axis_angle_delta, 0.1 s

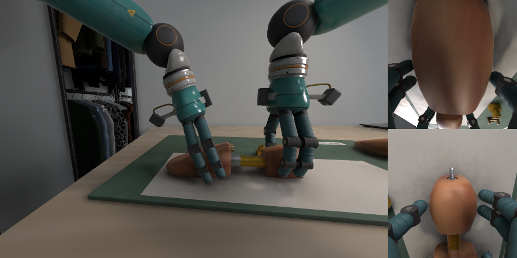R 448 -164 38, -5 1 -100, -99 12 5, 68, tips 0 -43 146, 12 42 147, -12 42 147. L 462 -37 31, -6 -39 -92, 99 -12 -2, 97, tips 0 58 145, 12 -57 147, -12 -56 146. Base. Head 0 10. Camera 183 0 144, 98 0 -18, 0 -100 0

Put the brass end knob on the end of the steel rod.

right position: 0.0 0.0 0.3; gripper: 6.8; thumb: 0.0 0.0 0.0; index: 0.0 0.0 0.0; middle: 0.0 0.1 0.0
left position: 0.0 0.0 0.2; gripper: 9.7; thumb: 0.0 0.1 0.0; index: 0.0 0.0 0.0; middle: 0.0 -0.1 0.0
base: 0.0 0.0 0.0
head: -0.1 0.0
